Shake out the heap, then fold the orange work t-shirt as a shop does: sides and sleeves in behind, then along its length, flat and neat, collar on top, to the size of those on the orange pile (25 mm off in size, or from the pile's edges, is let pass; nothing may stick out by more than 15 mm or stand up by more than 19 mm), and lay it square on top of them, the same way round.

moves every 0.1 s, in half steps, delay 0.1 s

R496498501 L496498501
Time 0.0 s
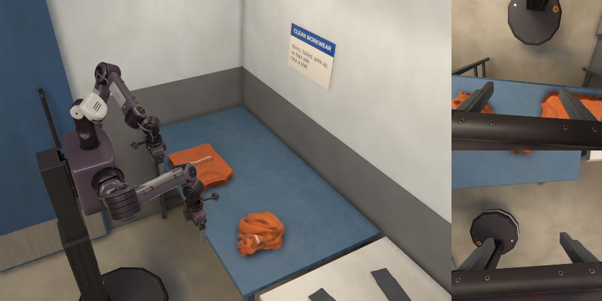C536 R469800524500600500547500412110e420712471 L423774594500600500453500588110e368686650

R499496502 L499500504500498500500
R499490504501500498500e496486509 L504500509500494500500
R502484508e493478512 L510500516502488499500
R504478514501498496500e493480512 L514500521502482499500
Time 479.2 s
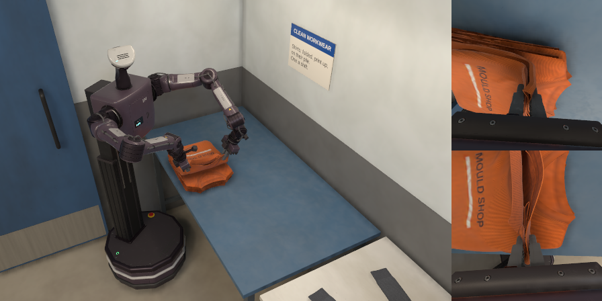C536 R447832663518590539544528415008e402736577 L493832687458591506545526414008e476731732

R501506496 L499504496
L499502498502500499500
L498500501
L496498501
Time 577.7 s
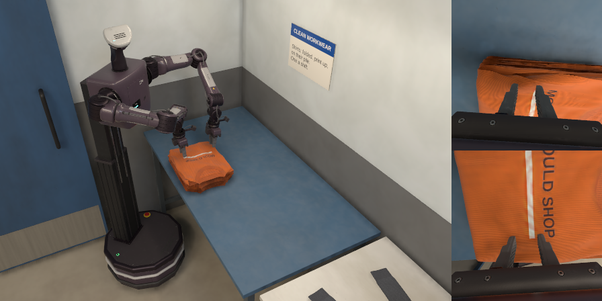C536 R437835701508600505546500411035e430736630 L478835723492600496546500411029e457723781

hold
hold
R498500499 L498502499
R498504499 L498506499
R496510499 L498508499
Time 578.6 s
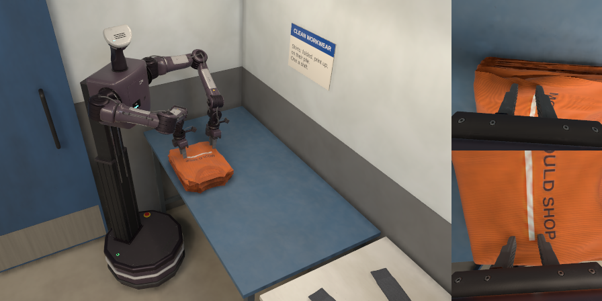C536 R437837701508600505546500411035e429738630 L478837723492600496546500411029e458724780

R498508499 L496510499
R498508499e496516499 L496510499
R498510499498500501500e493524498 L498510499
R498510499e494522500 L498508499
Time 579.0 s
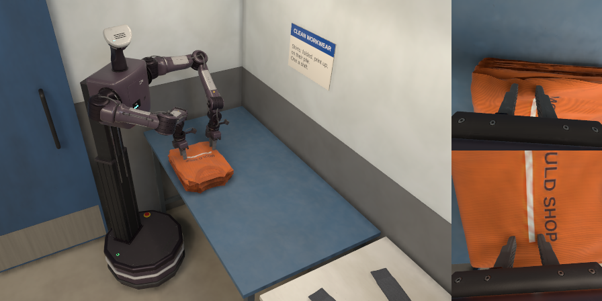C536 R437839701508600505546500411035e429740630 L478839723492600496546500411029e458725779

R498510499 L498508499
R498510499 L498510499
R496508501 L498510499
R496510499 L498510499
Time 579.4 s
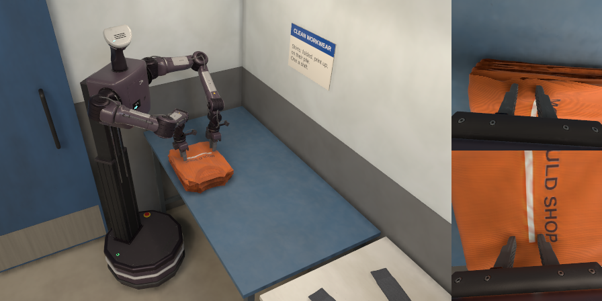C536 R437842701508600504546500411035e428743630 L478842723492600496546500411029e459727778

R496510499 L498510501
R498508499 L498506501
hold
hold
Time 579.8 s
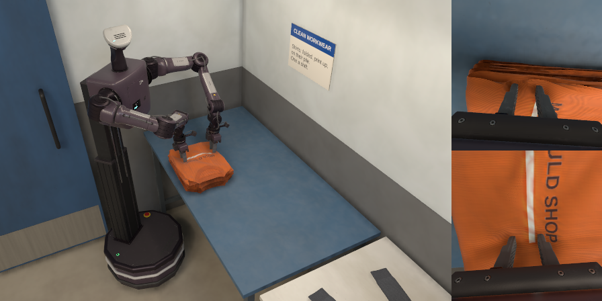C536 R437844701508600504546500411035e428744631 L478844723492600496546500411029e459728777

hold
R498494499 L498494499
R498486499 L498486499
R498476499 L498476499
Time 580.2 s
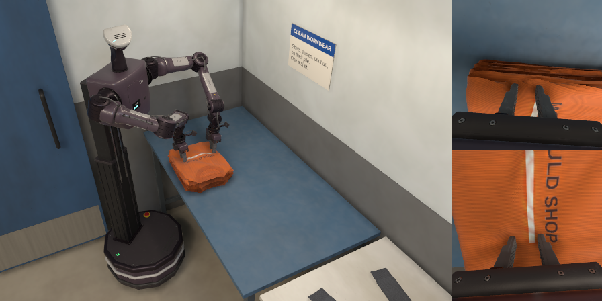C536 R437843701508600504546500411035e428744631 L478844723492600496546500411029e459727778

R498468499 L498468499
R498462499 L496460499
R498456499502500499505 L498456499500502500505e498478507
R494456493e507474486 L501456496499502502500e497478503
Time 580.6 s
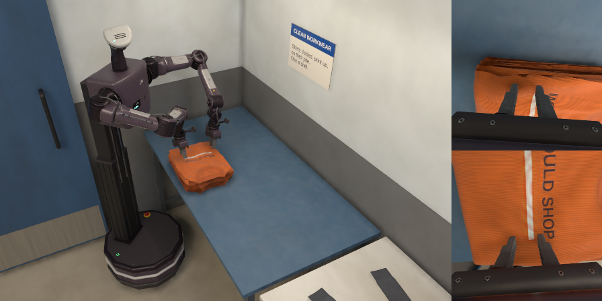C536 R437836701508600504546500411035e428741629 L478836723492600496546500411029e458725780

R492460486501500498513 L504458493499500502514e501486502
R489462482502500493500 L508460492497500505500e502486499
R488462478504500493516 L512462491498500507524
R488464476504500493500 L512462489498500507500
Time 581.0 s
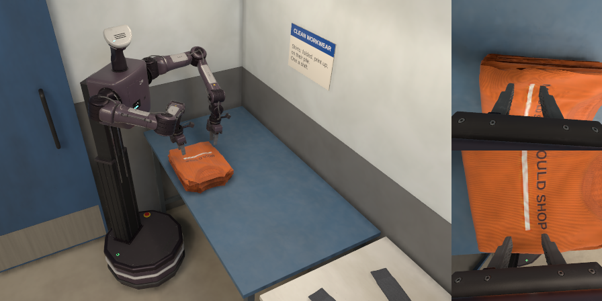C536 R436827698511599506546500411055e429736625 L480827721489599494545500411049e457720781

R486464477502500493509 L512464489498500507509
R486464477502500493500e500468477 L512462489496500507500
R486464477504500493509e501452473 L512462489496500507510
R486464477504500493500e497460474 L512462491498500507500
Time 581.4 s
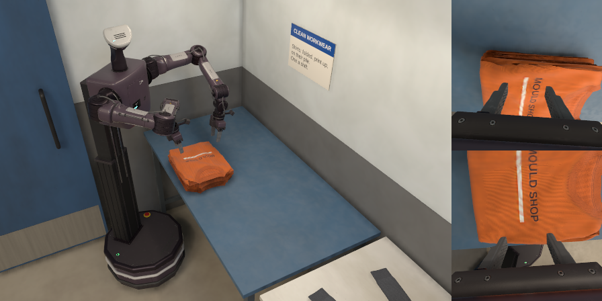C536 R433819693516598509546500411073e429731618 L483819719484598492545500411069e457718780

R486464477503500495508 L512464489498500507509
R488464476503500495500 L511464487496500507500
R488464476504500493509 L512462489496500507509
R486464477504500493500e493460473 L512462489497500505500
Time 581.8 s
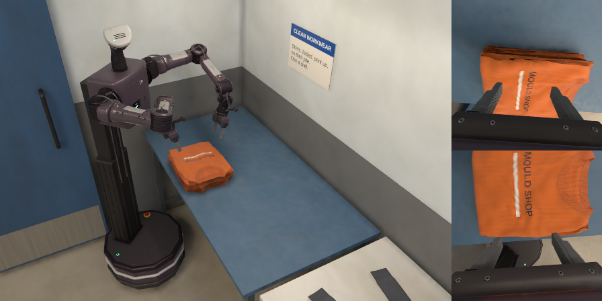C536 R431811688521597512546501411090e428724611 L486811717478597489545500411088e459715779

R486464477502500493509e493446481 L512462489497500505510
R486464477502500493500e490458478 L510462491498500507500
R486464479502500493506 L510464491498500507507e510476477
R488468478502500493500 L510466489498500507500e510470475
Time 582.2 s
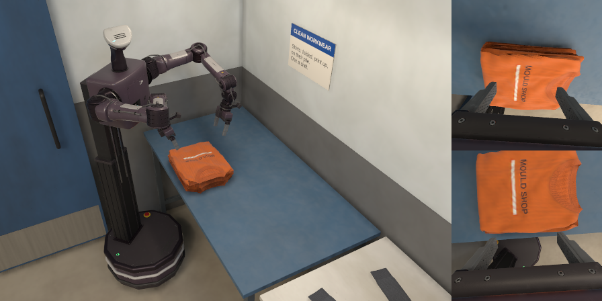C536 R428803683526595514546500411107e427715606 L489803715474596486546500411106e460713776

R489472480503500495503 L510470489497500505503e508472475
R490478486503500497500 L506478492497500505500e507482480
R492484492501500498500 L503484495
hold
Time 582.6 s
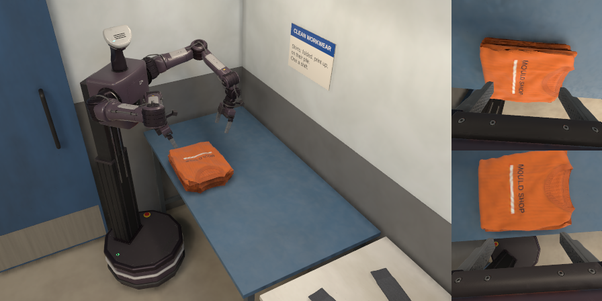C536 R427797679530594516546501411110e424711601 L492797713470594484545500411110e461707773

hold
hold
L496498499
hold
hold
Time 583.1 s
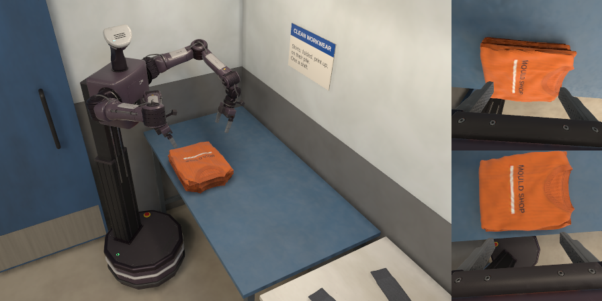C536 R426797679530594516546500411110e424710601 L492797713470594484545500411110e461706772

R495498497
hold
R498500499
hold
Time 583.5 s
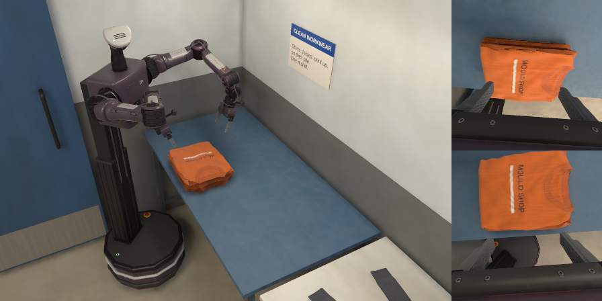C536 R426797679530594516546500411110e424710601 L492797713470594484545500411110e461706772

hold
hold
hold
hold
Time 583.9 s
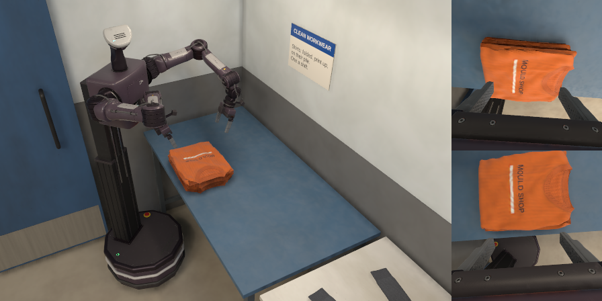C536 R426797679530594516546500411110e424710601 L492797713470594484545500411110e461706772

hold
hold
hold
hold
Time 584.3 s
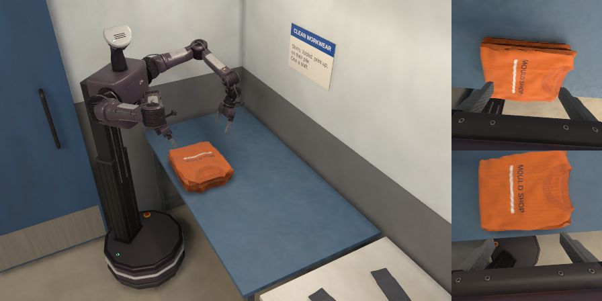C536 R426797679530594516546500411110e424710601 L492797713470594484545500411110e461706772

done
